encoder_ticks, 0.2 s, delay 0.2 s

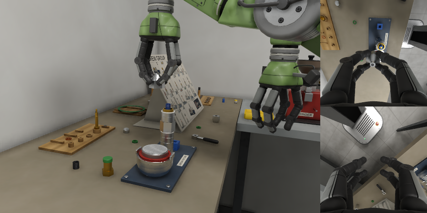R joints -36 -58 70 102 118 151 109, 262 -67 120, 0 0 -100, 71 71 0, 31, tips 18 -23 146, 18 24 147, -18 24 147, -18 -24 147. L joints -23 11 64 43 104 165 129, 538 11 217, 1 1 -100, -100 -3 -1, 9, tips 17 12 147, 18 -14 148, -18 -15 148, -18 11 148. Torso joints 792. Base. Camera 315 574 287, 35 -91 -22, -93 -36 3
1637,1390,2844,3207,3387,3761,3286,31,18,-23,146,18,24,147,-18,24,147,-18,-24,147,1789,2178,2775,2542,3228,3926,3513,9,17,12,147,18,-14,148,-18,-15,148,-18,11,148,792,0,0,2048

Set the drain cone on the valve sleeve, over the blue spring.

1639,1393,2842,3203,3389,3760,3285,31,18,-24,146,18,24,147,-18,23,147,-18,-24,147,1749,2108,2780,2595,3248,3877,3729,0,14,6,145,18,-4,145,-18,-11,147,-18,6,146,792,0,0,2048
